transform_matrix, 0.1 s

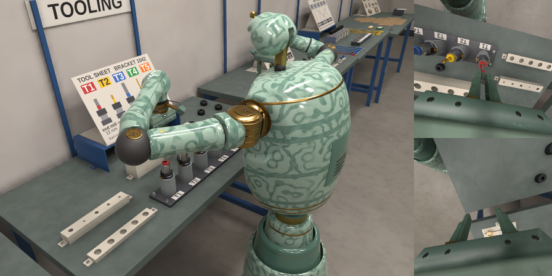R 371 -459 1068, 1 1 -100, 100 -4 1, 54. L 373 276 1043, 1 -1 -100, 0 100 -1, 11. Base. Camera -358 976 1602, 53 -69 -48, -80 -59 -4
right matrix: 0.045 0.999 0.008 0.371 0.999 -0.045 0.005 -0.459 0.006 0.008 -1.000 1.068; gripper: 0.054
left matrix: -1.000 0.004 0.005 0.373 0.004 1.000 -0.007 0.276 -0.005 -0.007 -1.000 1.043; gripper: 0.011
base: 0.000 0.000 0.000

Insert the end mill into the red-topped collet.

right matrix: 0.045 0.999 0.008 0.370 0.999 -0.045 0.006 -0.459 0.006 0.008 -1.000 1.068
left matrix: -1.000 0.004 0.005 0.374 0.004 1.000 -0.007 0.276 -0.005 -0.007 -1.000 1.041; gripper: 0.000
